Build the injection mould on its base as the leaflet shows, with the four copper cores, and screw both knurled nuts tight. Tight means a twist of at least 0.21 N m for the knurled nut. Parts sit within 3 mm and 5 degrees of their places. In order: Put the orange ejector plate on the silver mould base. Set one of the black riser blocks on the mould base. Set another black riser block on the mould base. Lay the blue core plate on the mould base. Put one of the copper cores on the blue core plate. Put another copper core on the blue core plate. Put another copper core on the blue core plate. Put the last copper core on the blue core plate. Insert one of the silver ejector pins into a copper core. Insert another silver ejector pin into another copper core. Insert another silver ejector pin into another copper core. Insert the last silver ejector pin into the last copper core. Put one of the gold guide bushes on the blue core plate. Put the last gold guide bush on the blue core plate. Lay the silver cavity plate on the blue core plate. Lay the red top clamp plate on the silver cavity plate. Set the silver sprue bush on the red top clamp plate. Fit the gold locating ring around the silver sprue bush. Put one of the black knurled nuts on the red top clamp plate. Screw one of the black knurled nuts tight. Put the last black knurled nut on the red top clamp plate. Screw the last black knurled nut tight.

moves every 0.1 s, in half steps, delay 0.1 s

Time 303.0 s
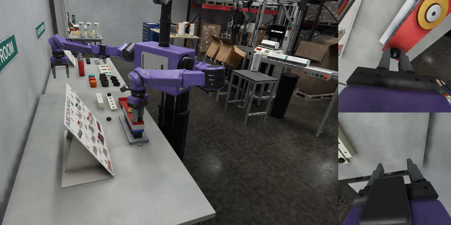C526 R337614590500600500407500463066e388579653 L472627490501600500563499577025e550558463

L497500497500412500500
L498500501500384500500e494472505
L500500503500366500500
L500500503500358500500e495470507
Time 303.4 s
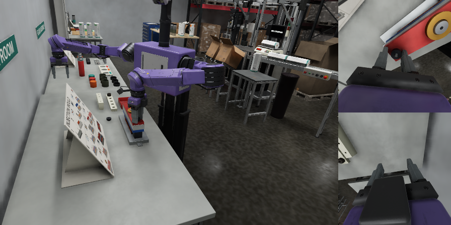C526 R337614590500600500407500463066e388579653 L471627489500600500524499597037e549554463

L501500502500354500500
L500500500500354500500e494468508
L500498500500354500500
L500498500500354500500
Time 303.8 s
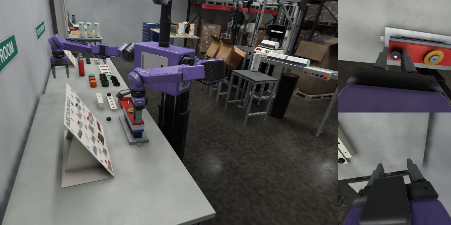C526 R337614590500600500407500463066e388579653 L471627489500600501459499591037e548550464

L500500500500352500500e492462512
L500500500500356500500
L500500500500372500500
L502498499499396498500e490470510
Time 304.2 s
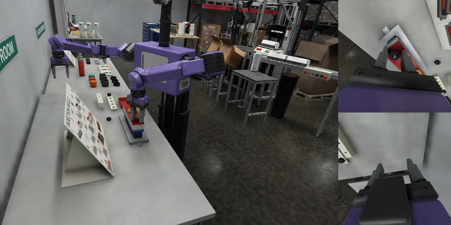C526 R337614590500600500407500463066e388579653 L471627490499600500407499537037e547544466

L502500499499430498500
hold
L500500500500484500500
hold
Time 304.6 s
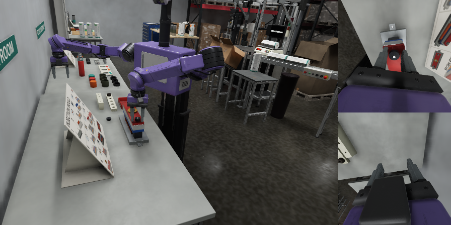C526 R337614590500600500407500463066e388579653 L471627489500600500400500491037e546540467

hold
hold
L500500500500526500463
L500500500500554500500
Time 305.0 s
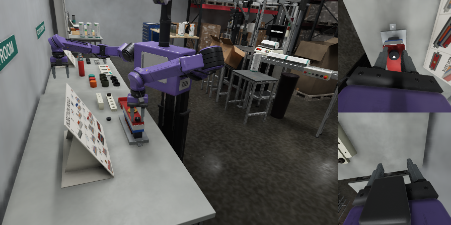C526 R337614590500600500407500463066e388579653 L471627489500600500401500490037e546540467

L500500500500592500500
L500500500500622500500e514538486
L500500500500642500500
L500500500500648500500
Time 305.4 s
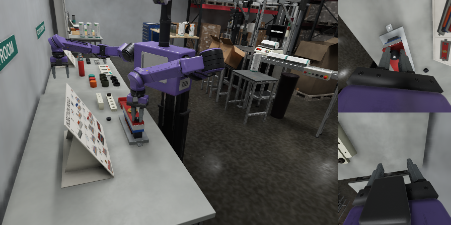C526 R337614590500600500407500463066e388579653 L471627489500600500407500536025e547545466

L502500499500636500500e508542488
L503500500500620500500
L504500499500606500500
L503500497500594500500
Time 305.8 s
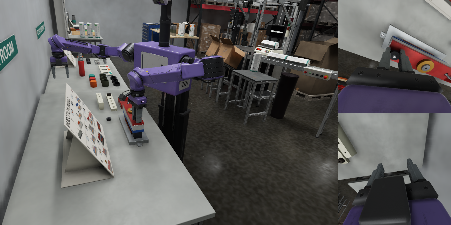C526 R337614590500600500407500463066e388579653 L471627490500600500452500588025e548550464

L505500496500568500500
L505500496
hold
hold
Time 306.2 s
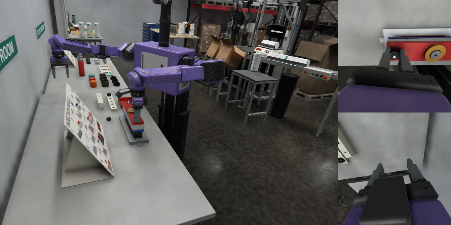C526 R337614590500600500407500463066e388579653 L471627490500600500485500599025e548552464

hold
hold
L502500499500500500500
hold
hold
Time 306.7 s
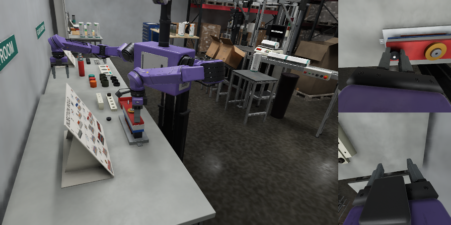C526 R337614590500600500407500463066e388579653 L471627490500600500486500599025e548552464

hold
hold
L502500499
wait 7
L500500500500500500517
hold
hold
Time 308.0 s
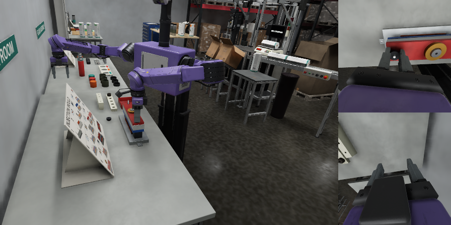C526 R337614590500600500407500463066e388579653 L471627490499600500486500599042e548552464

hold
hold
hold
L503482497500502500500
L503464497
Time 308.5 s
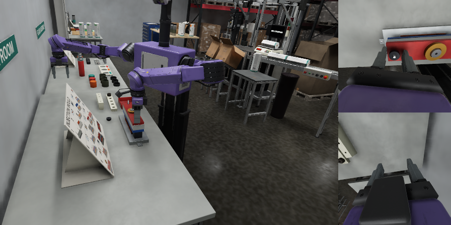C526 R337614590500600500407500463066e388579653 L471627490500600500486500599042e548552464

L492448509500500500500
L475444526502498499500
R500500500 L447456552500494497500
L422474575500490497500e394466513
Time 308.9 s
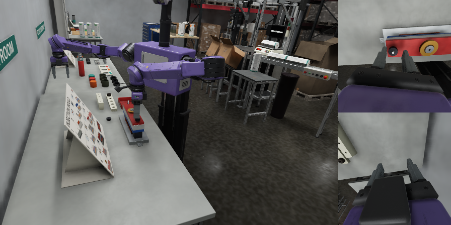C526 R337613590500600500407500463066e388579653 L468619493500600500486500599042e545547465

L403496593499488498500
L395514602500486500500
L393528606500484500500
L392538608501482502500e352504550
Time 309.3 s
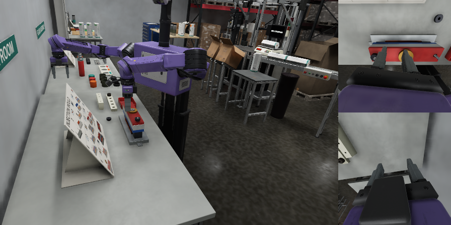C526 R337614590500600500407500463066e388579653 L453620507501600500479500598042e524543469

L393546606501482502500e355518557
L393556606500482503500e363530564
L397564601500484503500
L401574597500486503500
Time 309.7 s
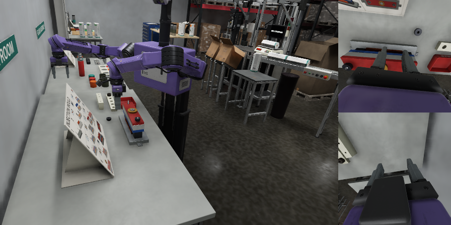C526 R337614590500600500407500463066e388579653 L437627522502600500470501595042e502546478

L415578583501488502500
L433578566500490503500
L456570544
L476558525
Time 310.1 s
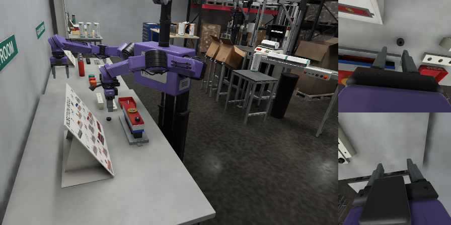C526 R337614590500600500407500463066e388579653 L425639534502600500465501593042e488553489

L489542509
L497530503501498502500e494524499
L497520500
L500514500
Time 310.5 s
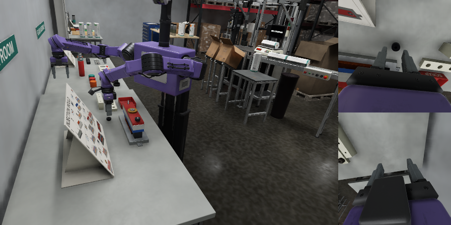C526 R337614590500600500407500463066e388579653 L424644535501600500464500593042e486557490

hold
L500504500
hold
hold
hold
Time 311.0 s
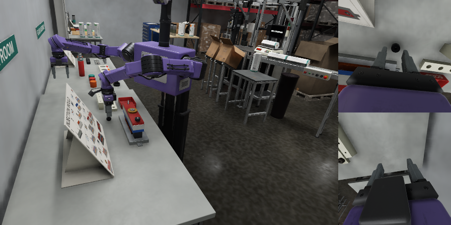C526 R337614590500600500407500463066e388579653 L424646535501600500463500593042e486557490

L501514502
L501528504501500502500
L502540506
L501540504
L500534503
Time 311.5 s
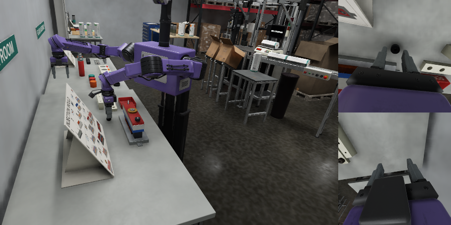C526 R337614590500600500407500463066e388579653 L424650536500600500463500593042e485560490

L498526501
L500520500
L500514500
hold
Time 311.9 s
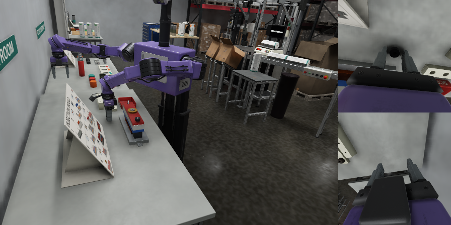C526 R337614590500600500407500463066e388579653 L424654536500600501463500593042e485562491

hold
hold
hold
L500500500500500500460
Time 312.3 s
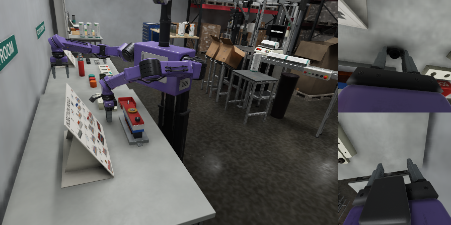C526 R337614590500600500407500463066e388579653 L424654536500600501463500593042e484562491

L502500499500500500460
L502500499500500500472
hold
hold
L500500500
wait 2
L501480502498498501500
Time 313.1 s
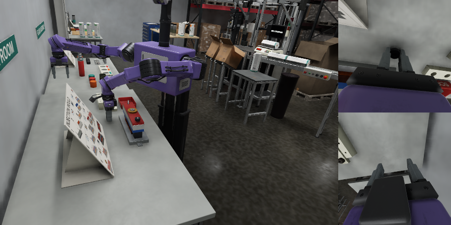C526 R337614590500600500407500463066e388579653 L424654536500600501463500593025e484562491

L504458502498494501500e509478492
L515426503500482500500e518452488
L528404503500468500500
L539394504500456500500
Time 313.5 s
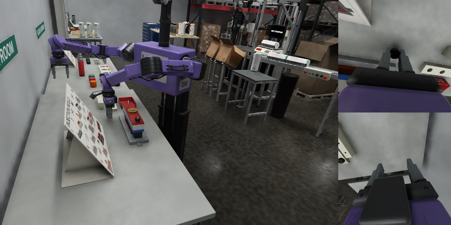C526 R337614590500600500407500463066e388579653 L425648536500600500459500591025e485559490

L546394506500450500500
L552402506502446499500
L555408507500446497500
L559414508500444497500e548418499
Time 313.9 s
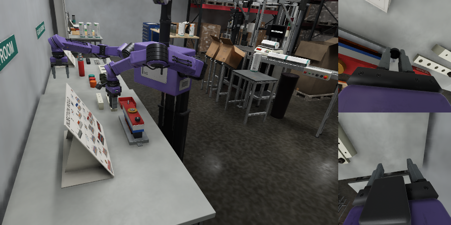C526 R337614590500600500407500463066e388579653 L433631537499600500434499575025e493542488

L562416509500446497500e552422501
L570416509499446498500e561422501
L579422510499448498500e568422504
L576446510500456500500
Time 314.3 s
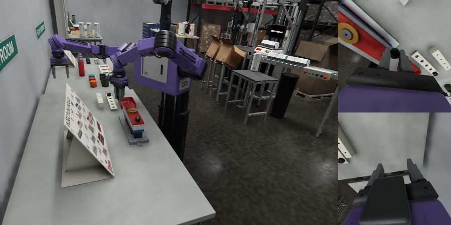C526 R337614590500600500407500463066e388579653 L441620538499600500418499557025e499533488

L567476509502466499500
L546506506500478497500
L527526504500486497500
L511530501
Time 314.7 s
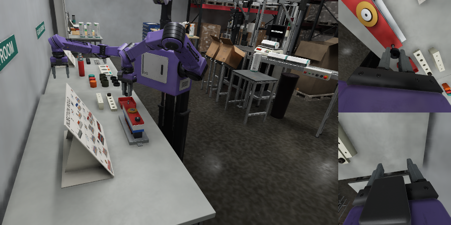C526 R337614590500600500407500463066e388579653 L451616540499600500409499542025e507525488

L506526501
L503518500
L502512499
L502508499
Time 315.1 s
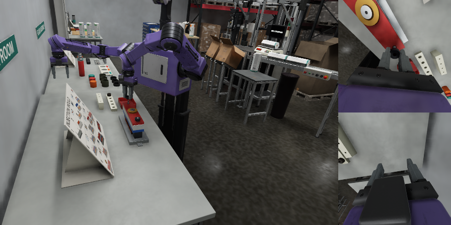C526 R337614590500600500407500463066e388579653 L451620540500600500408500540025e506525489

L500504500
hold
hold
hold
L501506502501500502500
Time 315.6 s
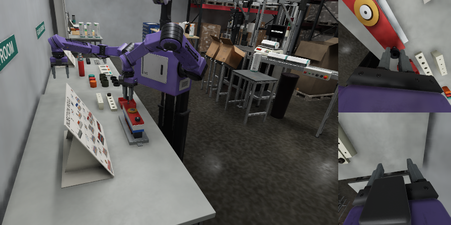C526 R337614590500600500407500463066e388579653 L451620540500600500408500540025e505526489

L503512503
L503518503
L501522502
L500522503
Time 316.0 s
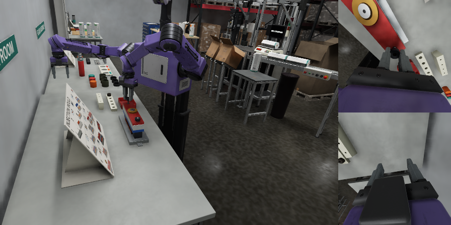C526 R337614590500600500407500463066e388579653 L452623540499600500408499540025e505526489

L500520500
L500516500
L500514500
hold
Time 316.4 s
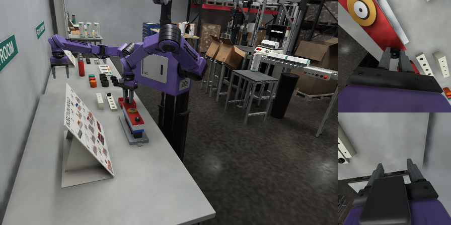C526 R337614590500600500407500463066e388579653 L452625540499600500408499540025e503527489

hold
hold
L500504500500514500500
L500504500501532502500
L500504500501550502500e498530476
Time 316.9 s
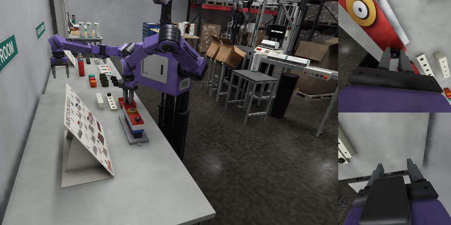C526 R337614590500600500407500463066e388579653 L452626540500600500409500540025e503528489

L500504500500566500500
L500504500500588500500
L500504500502608499500e498556463
L498504501502624499500
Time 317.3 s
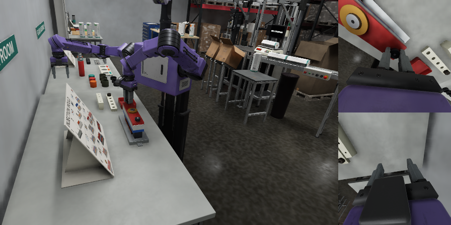C526 R337614590500600500407500463066e388579653 L452626540500600500429500571025e503534484

L498504501502632499500
L498504501501634502500e498568466
L498504501501636502500
L498504501501636502500
